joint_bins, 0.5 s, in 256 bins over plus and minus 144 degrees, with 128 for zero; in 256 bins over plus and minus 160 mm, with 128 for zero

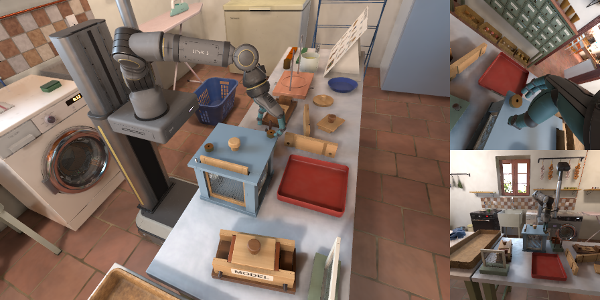R joints 50 49 68 82 -64 59 43, 584 -65 213, -18 4 -98, 94 -28 -19, 50, tips 13 8 105, 20 71 105, 6 70 105. Torso joints 571. Base. Camera 742 -628 659, -36 64 -67, 91 41 -10

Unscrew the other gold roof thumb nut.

119 134 125 111 133 143 120 160 128 128 128 128 128 128 128 128 128 128 128 128 128
